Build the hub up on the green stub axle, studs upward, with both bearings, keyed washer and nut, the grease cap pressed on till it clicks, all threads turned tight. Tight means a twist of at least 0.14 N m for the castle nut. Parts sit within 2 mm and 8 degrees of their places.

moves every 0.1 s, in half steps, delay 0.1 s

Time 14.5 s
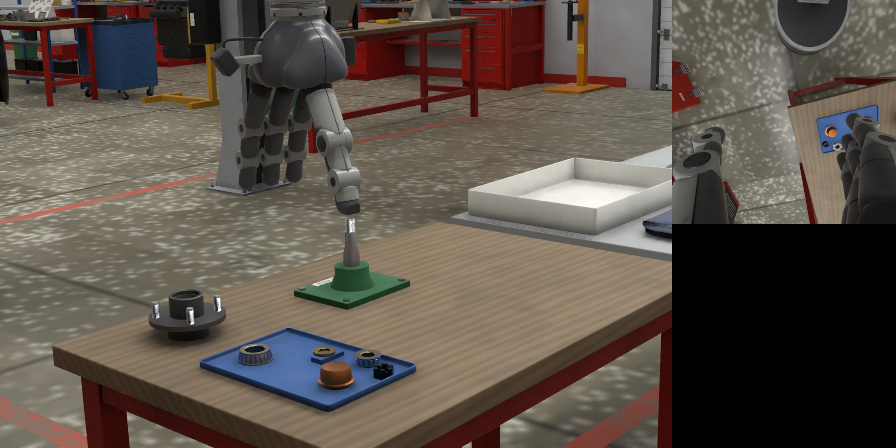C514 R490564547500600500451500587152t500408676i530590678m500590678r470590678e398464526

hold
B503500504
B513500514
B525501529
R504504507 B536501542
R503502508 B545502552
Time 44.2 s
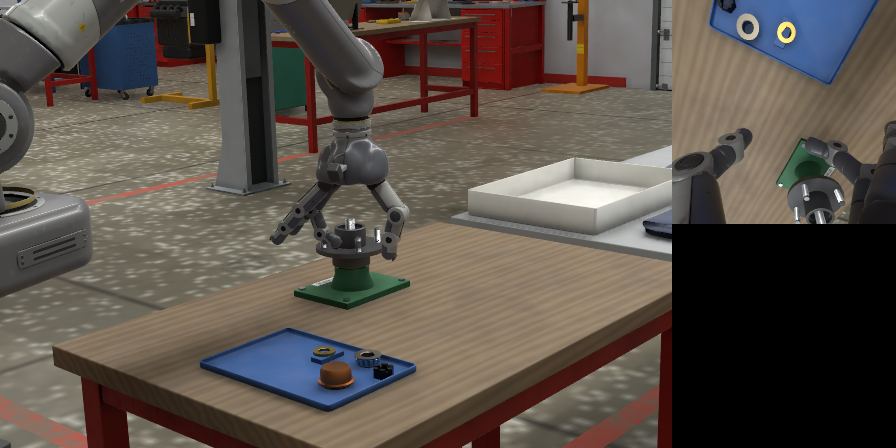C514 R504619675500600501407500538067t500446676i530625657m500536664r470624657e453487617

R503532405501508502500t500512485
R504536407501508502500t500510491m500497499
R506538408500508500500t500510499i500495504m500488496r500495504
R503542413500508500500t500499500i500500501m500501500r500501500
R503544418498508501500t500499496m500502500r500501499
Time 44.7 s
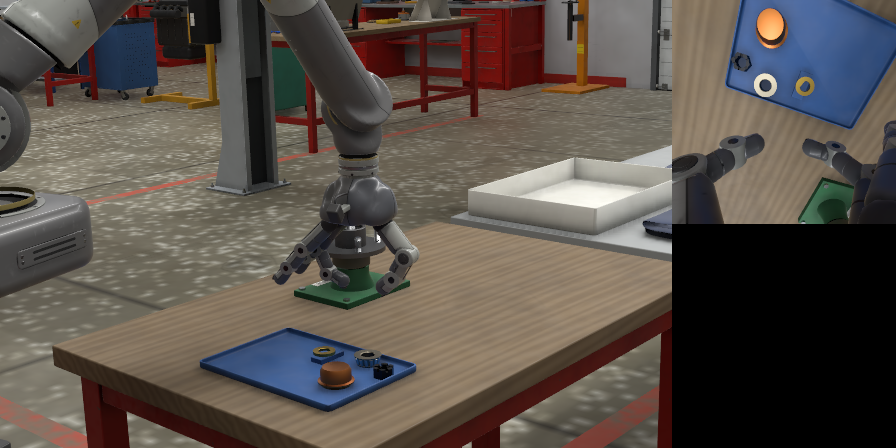C514 R505629649500600501411500545042t500465662i530624658m500530659r470623658e457484606

R503542432498506501500t500497495m500507502
R503540455500504500500
R501530475i500501499
hold
hold
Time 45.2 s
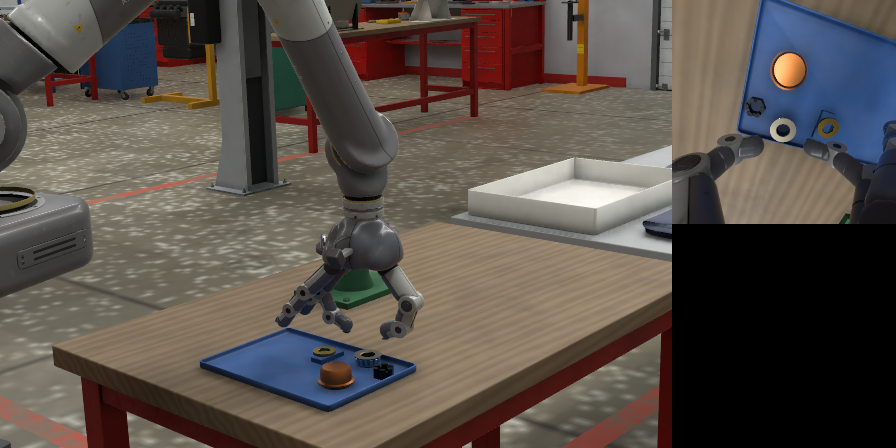C514 R506640633500600501413499550047t500464658i530624657m500534660r470624657e462488601

R499500502
hold
R500500500
hold
hold
hold
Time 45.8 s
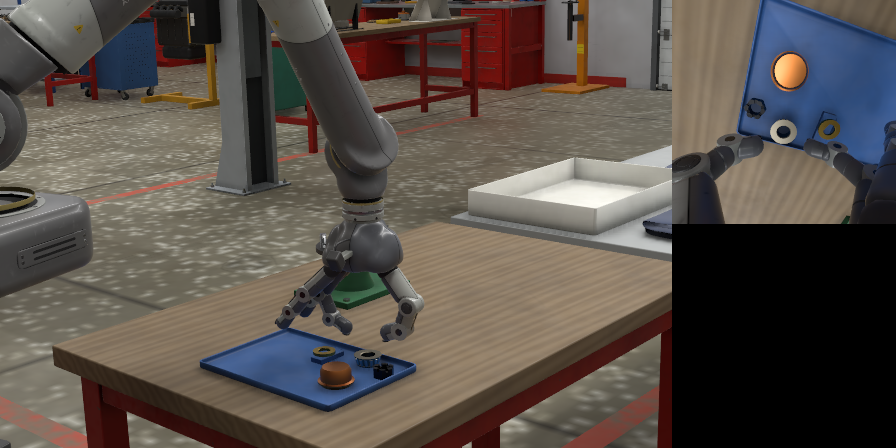C514 R506640633500600500413500550048t500463658i530625657m500534660r470624657e462488601

hold
hold
R500500500
R501502502
hold
R500500500
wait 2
R500520500t500503500m500497500
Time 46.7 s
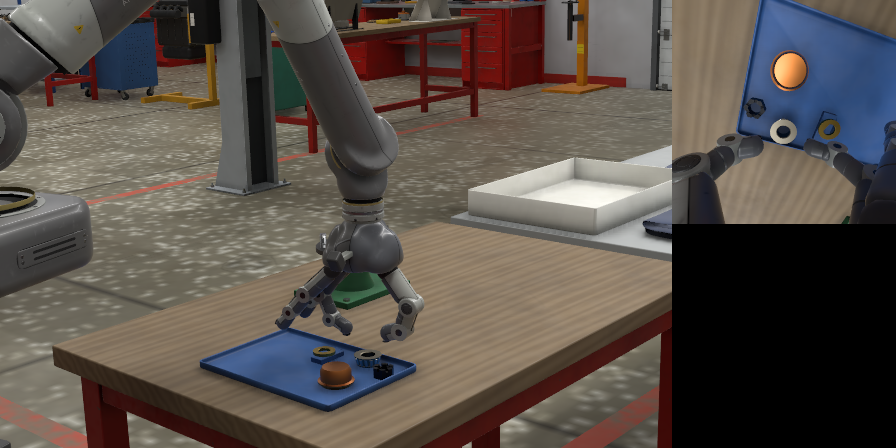C514 R506640633500600500413500550048t500463658i530625657m500534660r470624657e463488601

R499538502t500504499i500498502m500493498r500498502
R499538502t500502500i500501500m500498500r500501500
R500526500499500498500t500506498i500498502m500491497r500498502
R499514498t500501500i500500499m500501501r500500499
Ri500501499r500501499
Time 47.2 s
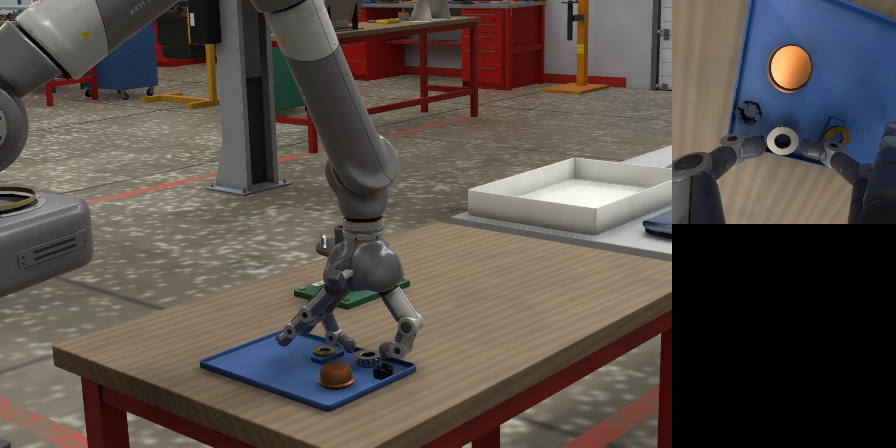C514 R506648633500600500413500550039t500467658i530624657m500529659r470624658e466493603

Rt500498501i500503497r500505496
hold
Ri500504496m500501500r500502498
Ri500503497
hold
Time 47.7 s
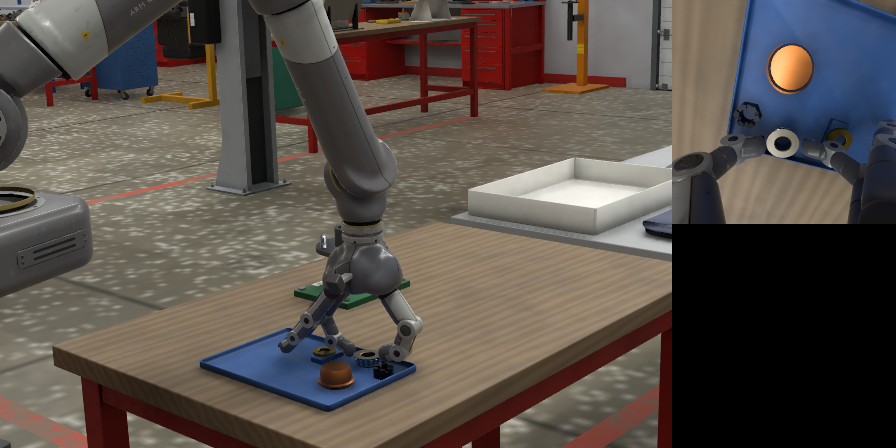C514 R506648633500600500413500550042t500466658i530620661m500531660r470624657e466494604

hold
Rt500505500i500505496m500496500
Rt500512500m500489500
Rt500503499i500503497m500497499r500499501
Rt500502499i500498501m500497498r500495504
Ri500495504r500494505
Rt500503499i500492506m500495499r500493505
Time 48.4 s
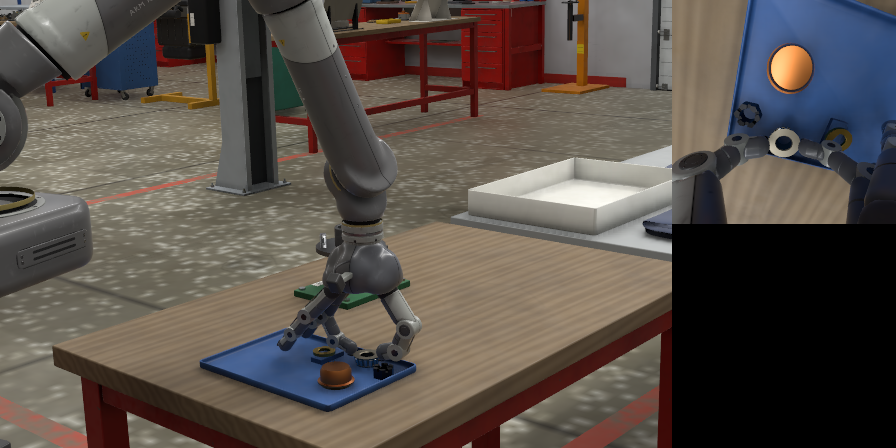C514 R506648633500600500413500550033t500471658i530622659m500527659r470621660e466493604

Rm500496499r500493505
Ri500494504
Ri500496503r500497503
R500500500r500498502
R500494500
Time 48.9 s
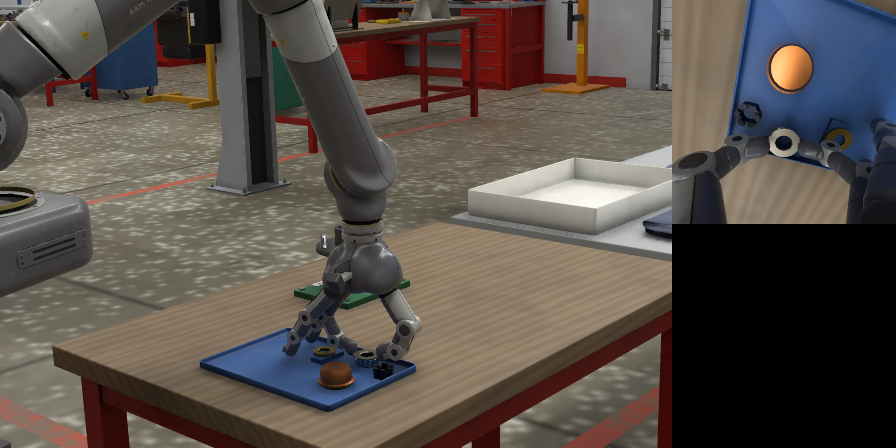C514 R506648633500600500413500550032t500471658i530613666m500527659r470614666e466493604

R500484500
R500468506t500504499i500499501m500495499r500498501e484478501
R498454515t500504498i500497502m500494498r500497501e476472505
R497444540t500505498i500495503m500493498r500496502
R496440564i500494503m500492497r500495503
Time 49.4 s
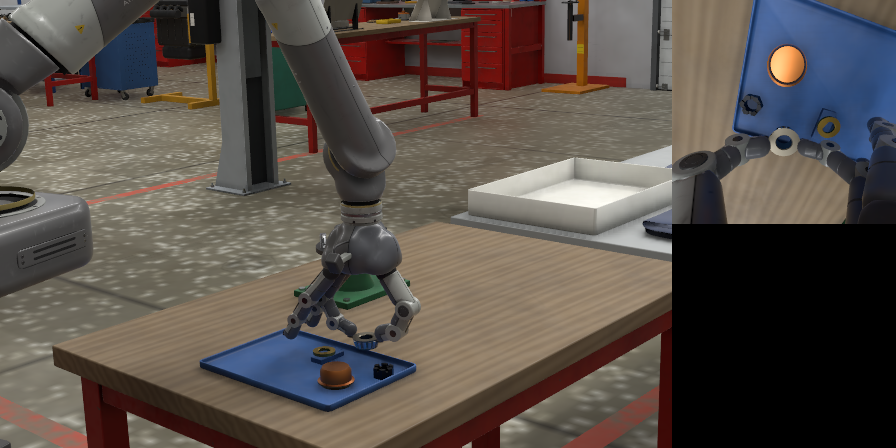C514 R506640636500600500413500550031t500472658i530611668m500526660r470610668e462489604

R497442580t500506498i500494503m500491497r500495503
R496448591t500507497i500495503m500490496r500494504
R495454595i500496503m500489496r500494503
R496458599t500508497i500495503m500488495r500494503
R494460600i500494503r500494503
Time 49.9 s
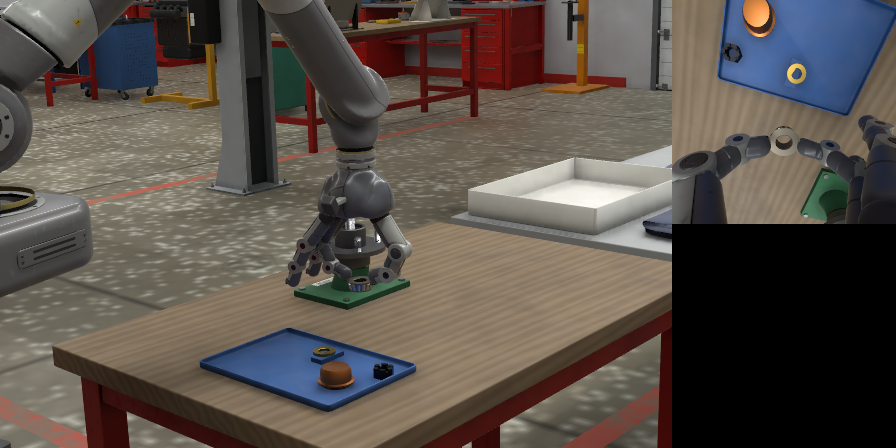C514 R505625660500600500413500550031t500472658i530603672m500526660r470602673e455485612

R494464600i500494503r500495503
R494468600
R495470602
R495472602
R495472602
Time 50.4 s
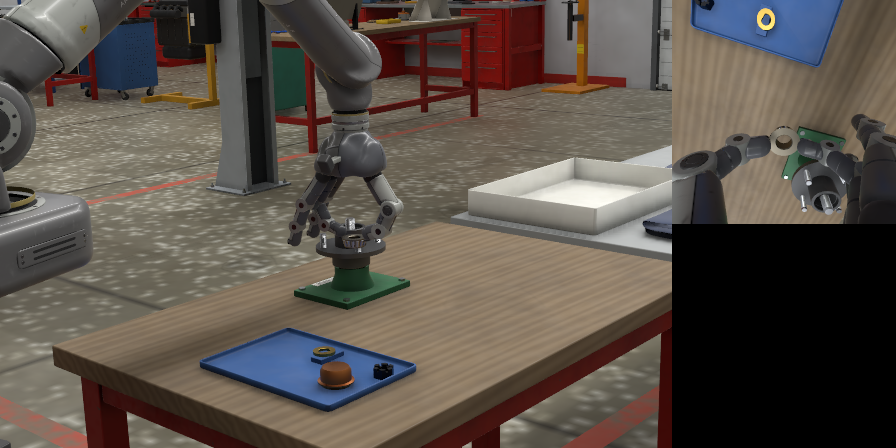C514 R503615688500600500413500550031t500472659i530596676m500526660r470596676e451490624

R495476602t500508496i500499501r500499500
R495482604
R495488602
R495494595
R496508572
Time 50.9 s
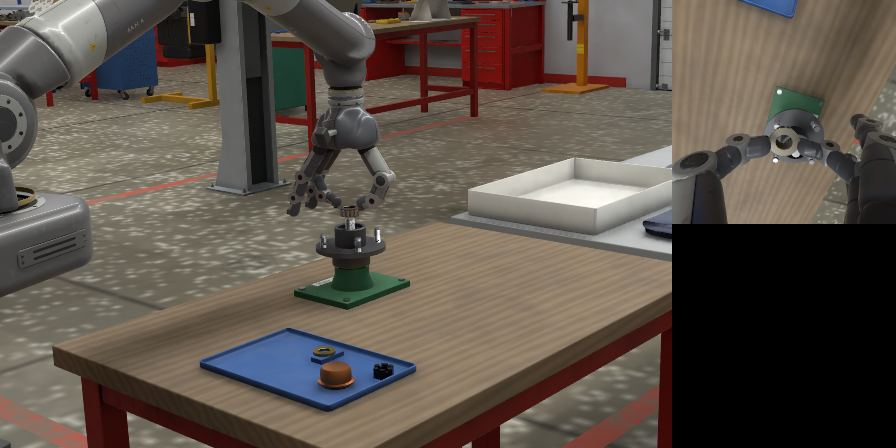C514 R501610717500600500413500550031t500472659i530595677m500526660r470595676e449505639

R498518549
R501512523
R502502506
hold
hold
